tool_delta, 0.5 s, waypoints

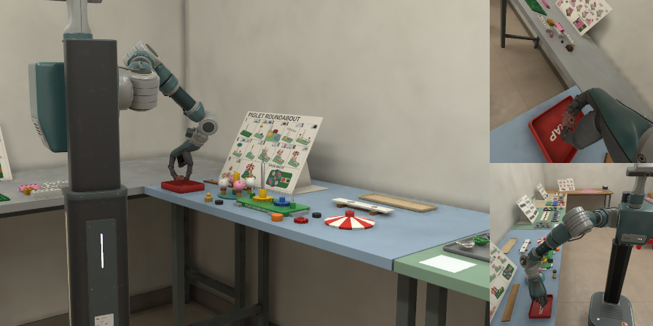R -228 372 2135, 0 100 0, -91 0 41, 30, tips 15 22 124, 23 66 126, 6 69 125, -10 43 56, -22 42 51. Base. Camera 424, 0 15 99, 100 0 0

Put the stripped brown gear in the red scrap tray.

R491497533500500500485t500517496i499491498m500491497r500500500l500500500 B500500500
